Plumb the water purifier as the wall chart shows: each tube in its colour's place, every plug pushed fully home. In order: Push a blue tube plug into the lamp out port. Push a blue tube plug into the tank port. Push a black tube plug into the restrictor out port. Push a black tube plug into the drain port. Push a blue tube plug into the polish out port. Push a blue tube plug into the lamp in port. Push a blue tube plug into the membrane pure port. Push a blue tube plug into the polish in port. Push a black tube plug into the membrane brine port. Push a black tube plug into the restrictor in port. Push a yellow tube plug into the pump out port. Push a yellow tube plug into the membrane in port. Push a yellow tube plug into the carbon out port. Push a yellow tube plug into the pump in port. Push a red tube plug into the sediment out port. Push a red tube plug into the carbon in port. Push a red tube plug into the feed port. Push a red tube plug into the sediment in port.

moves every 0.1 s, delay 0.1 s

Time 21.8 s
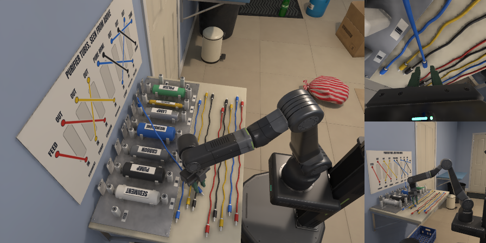C552 R520742353522595476575500566025e590643372

R501507501
R501504501
hold
hold
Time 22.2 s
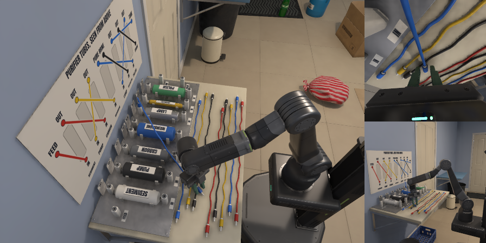C552 R520746353522595476575500566025e589644372

R501499500500500500475
hold
hold
hold
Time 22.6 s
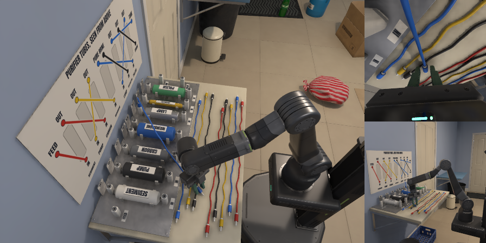C552 R520746353522595476575500566017e588644372

hold
hold
R500486504501500501500
R499472509502499503500
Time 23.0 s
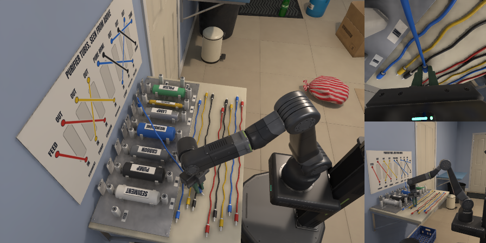C552 R520745353522595476575500566013e588644372

R497466522503498506500
R493468535505497508500
R491476546507496509500
R490484551507496510500
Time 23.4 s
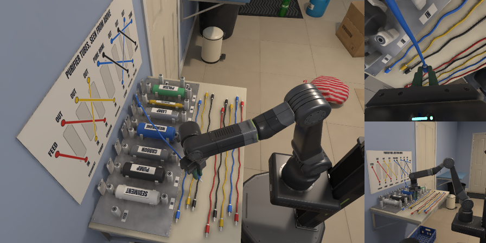C552 R517731365513598482572503569013e595640375

R489490554507496510500
R489493555507496510500
R489494554507496510500
R489494554508496510500
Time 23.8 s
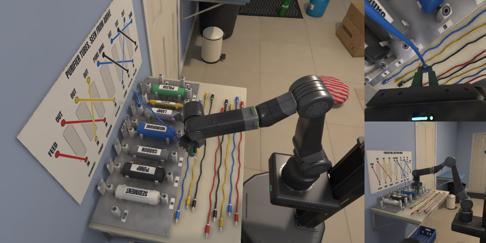C552 R512727389499600493567506574013e599638382

R489494554508496510500
R489493554507495511500
R489493555507496511500
R489493554507496510500
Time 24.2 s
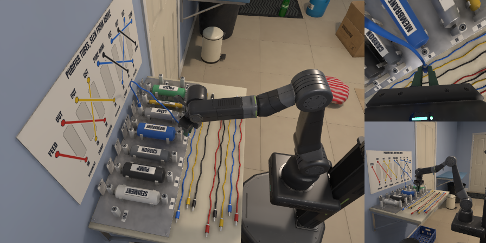C552 R507725413484599503561508579013e601637387

R488493554507496510500
R488492554507496510500
R489492554508496511500
R489492553508496511500
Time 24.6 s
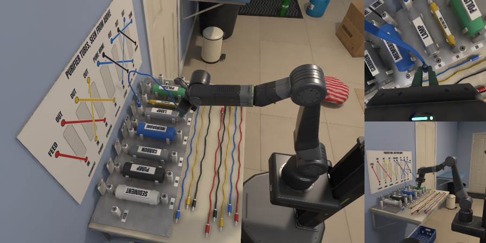C552 R502722437469594511555508583013e601638394

R489492553507496510500
R488492553507496510500
R487492553507497511500
R487492553507497511500
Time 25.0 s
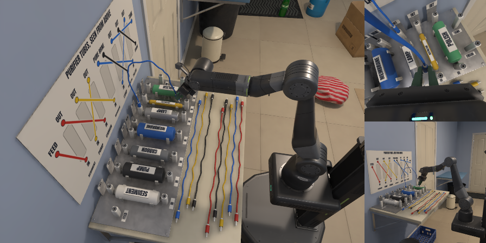C552 R497718461454587518548507588013e599640401

R487492552507496510500
R486492552507496510500
R483493551507496510500
R481494549507496510500
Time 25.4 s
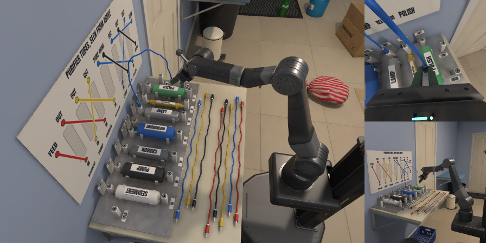C552 R490715484440577524542505591013e594644411

R478498545507496510500
R476502539506497510500
R478506530505498508500
R482509522504498506500
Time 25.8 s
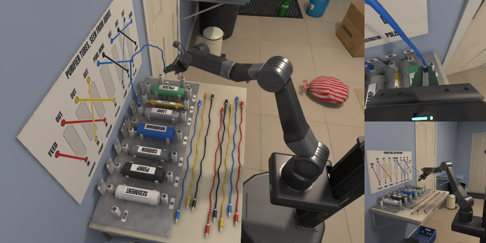C552 R480716504429565527536501593013e586652423

R487510516
R491509511
R496505505
R499501501
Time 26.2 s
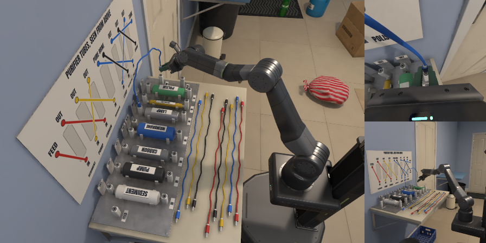C552 R474720511426562527535500594013e581660429

hold
hold
hold
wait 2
R501499497
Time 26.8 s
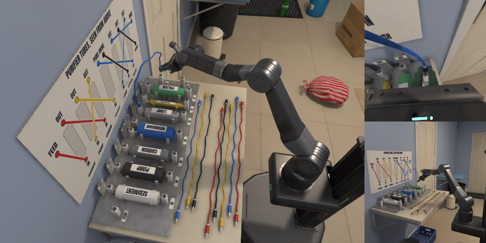C552 R474721511426562527535500594013e580660430

hold
hold
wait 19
R500502498501500501500
R499507498
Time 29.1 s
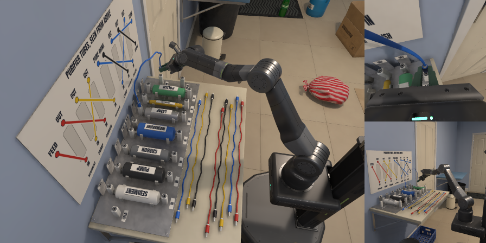C552 R474721511426562527535500594013e580660430

R499509499
R500510499
R501511499
R500512499
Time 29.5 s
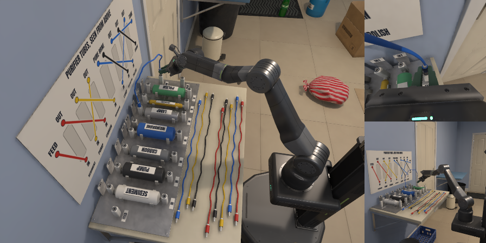C552 R474725511426561528535500594013e580661430

R499516499
R499516499
R499515499
hold
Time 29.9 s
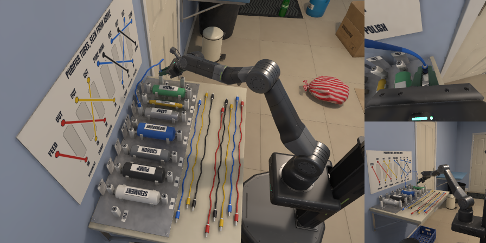C552 R474728511425559529535499594013e579662431

hold
hold
hold
R500505499
R501501499499499498512
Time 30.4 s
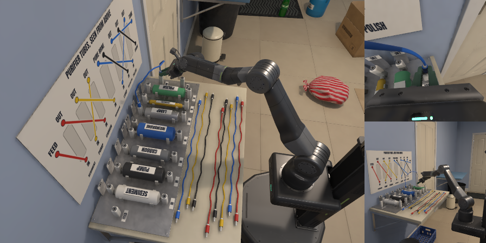C552 R474728511424559528535499594013e579662431

R501500498
hold
hold
hold
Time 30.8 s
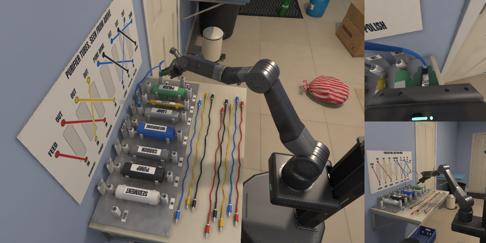C552 R474729511425560527534500594023e579662431

hold
R503496499
R510488495
R518480490501500499500
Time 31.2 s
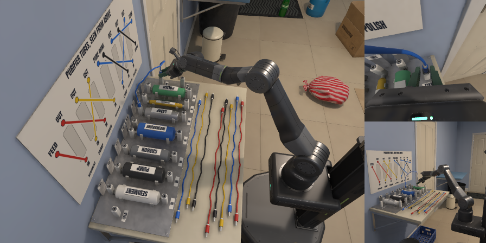C552 R474728510425561527534500594025e579662431

R519478488504496494500
R515482488506491489500
R511484488507490486500
R510483487508490486500
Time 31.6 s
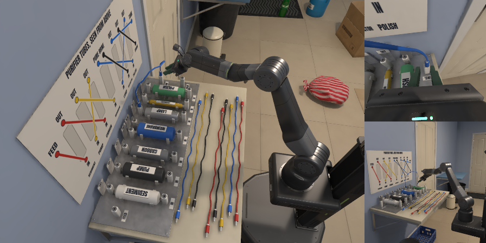C552 R481720506429566526527492596025e585655426

R510482486508489486500
R512484486508489486500
R515487487508490487500
R518491486508490487500
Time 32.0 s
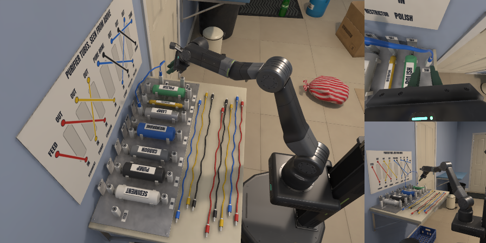C552 R486713501440577524508476597025e586652422

R521496487507490486500
R523500489507490486500
R524504491508489486500
R524506492508489486500
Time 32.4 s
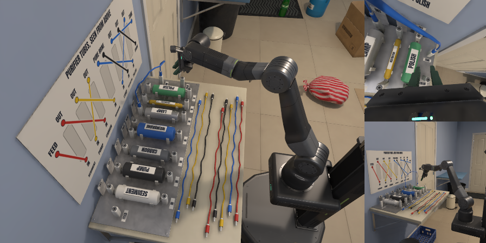C552 R494711496454585525487466593025e589649418

R524507493508490486500
R524508494508490486500
R524507494508490486500
R524507494508490486500
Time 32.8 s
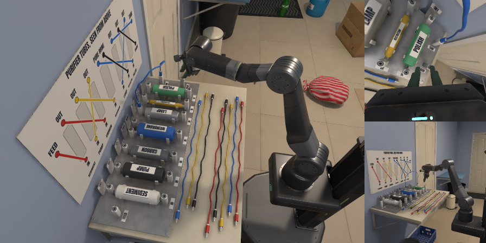C552 R505715493468590529465460585025e592646415

R524508494508490486500
R524508495508490486500
R524507495507490486500
R524507494507489486500
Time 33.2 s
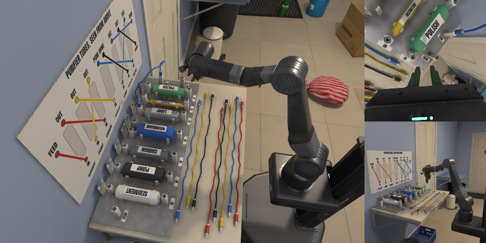C552 R515719491482591536444460572025e594644412

R524506494508489487500
R523506495508490487500
R523507495508490486500
R523507495508490486500
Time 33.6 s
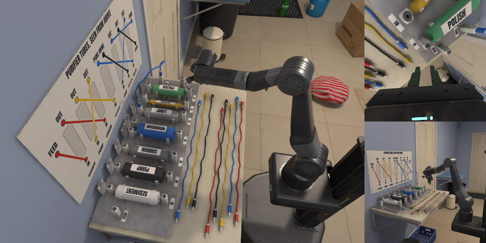C552 R525722489495589545425467557025e597642409

R523507495508490487500
R523508495508490486500
R521510496508490486500
R519512496508490487500
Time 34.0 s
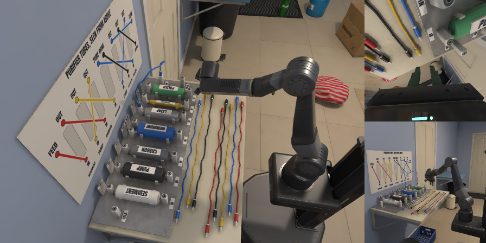C552 R535726487505583555411478541025e600640406

R517515497508489486500
R515516497507490487500
R510518498506492490500
R506517499504494493500
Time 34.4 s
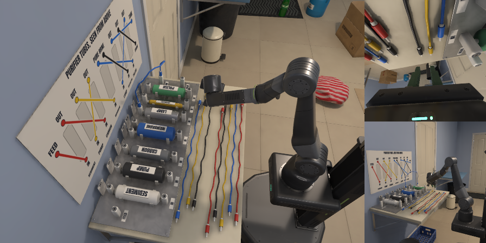C552 R542732486512574566403494524025e600640405

R503511500502497496500
R502504500
hold
R501499499
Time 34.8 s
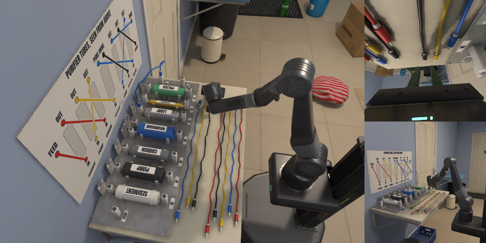C552 R544737486513571569402500519025e597641406

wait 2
R501507499500501500500
R501515499
R501516499500501500500
R501513499
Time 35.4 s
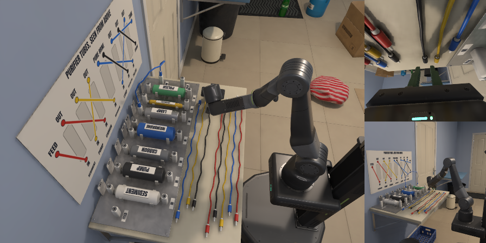C552 R544741485514571569402500520025e595642407

R501510500
R501507500
R501504499
hold
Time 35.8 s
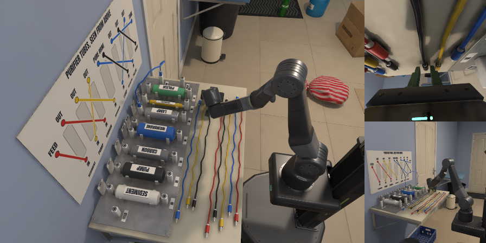C552 R544746485515571569402500520025e593644408

hold
R501499500500500500475
hold
R501499499
hold
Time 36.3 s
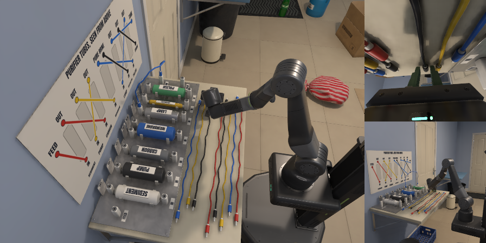C552 R544746485515571569402500520017e592644408

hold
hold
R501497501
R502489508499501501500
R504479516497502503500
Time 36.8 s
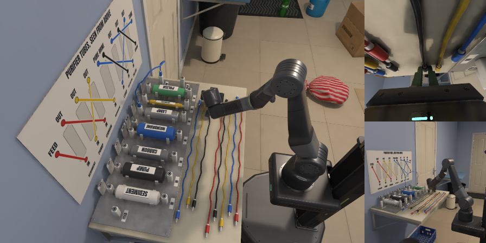C552 R544746486515571569402500520013e592644408

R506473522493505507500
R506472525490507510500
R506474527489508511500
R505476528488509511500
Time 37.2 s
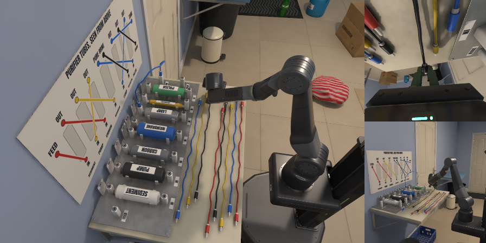C552 R546736495512579561404493527015e599641410

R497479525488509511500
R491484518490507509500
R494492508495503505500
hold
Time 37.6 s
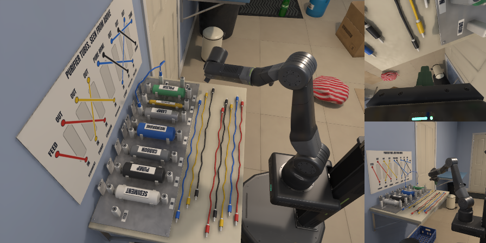C552 R545727506505589545410484541000e600642416

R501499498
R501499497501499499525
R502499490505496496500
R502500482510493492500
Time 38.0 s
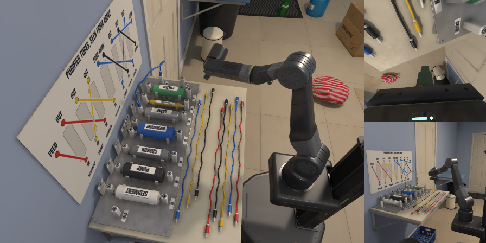C552 R544727506504590544410484541000e600643416

R503502478512492490500
R503506481512492490500
R502513487511492490500
R501518493510492490500
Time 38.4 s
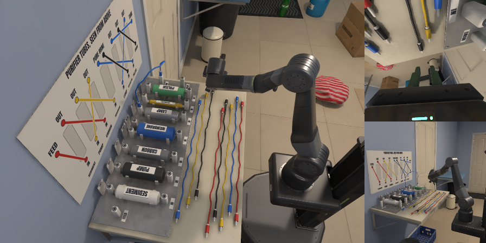C552 R545728498510580559405491529025e601640410

R501519497508494493500
R501517498506496496500
R501510499503498498500
hold
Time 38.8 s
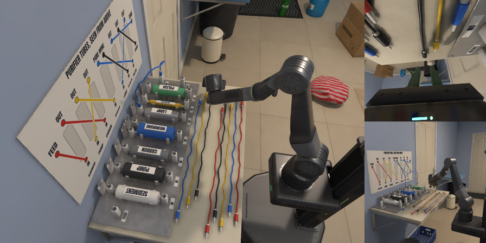C552 R545736496513571569402499519025e597642411

hold
hold
hold
R501508499500501500500
R501516499500502500500
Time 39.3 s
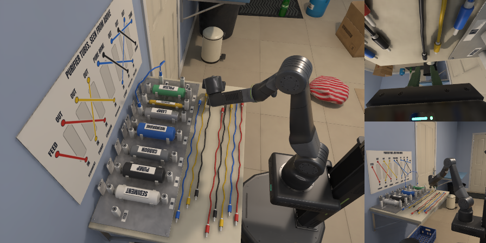C552 R545737496513571570402500519025e596643411

R501516500
R501512500
R501510499
R501507499
